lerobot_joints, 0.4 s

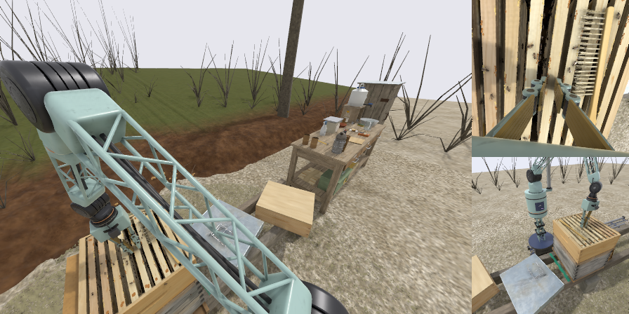R joints -22 50 104 -15 30 35, 750 238 953, 0 -15 -99, 0 -99 15, 20. Torso joints 280. Base. Camera 49 151 1736, 67 -57 -48, -65 -76 0
{"j1.pos": -21.7, "j2.pos": 50.1, "j3.pos": 103.6, "j4.pos": -15.5, "j5.pos": 30.4, "j6.pos": 35.3, "grip.pos": 12, "t1.pos": 279.8, "forward.pos": 0.0, "left.pos": 0.0, "turn_left.pos": 0.0}

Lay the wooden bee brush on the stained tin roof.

{"j1.pos": -20.0, "j2.pos": 45.2, "j3.pos": 105.8, "j4.pos": -11.3, "j5.pos": 31.6, "j6.pos": 28.3, "grip.pos": 24, "t1.pos": 279.9, "forward.pos": 0.0, "left.pos": 0.1, "turn_left.pos": 0.0}
